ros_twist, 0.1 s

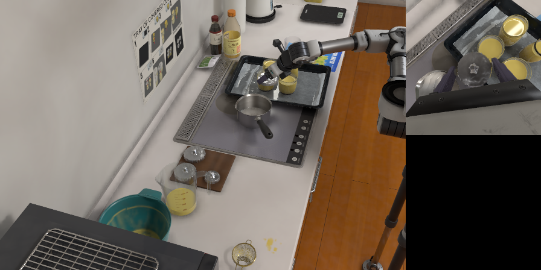R 717 -269 124, 55 -30 -78, -48 -88 1, 81. Base. Camera 386 1210 1196, 29 -68 -67, -94 -35 -6

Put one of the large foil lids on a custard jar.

twist: {linear: {x: -0.057, y: -0.112, z: 0.004}, angular: {x: 0.01, y: -0.01, z: -0.21}}
gripper: {position: 0.080}
cmd_vel: {linear: {x: 0.000, y: 0.000}, angular: {z: 0.00}}
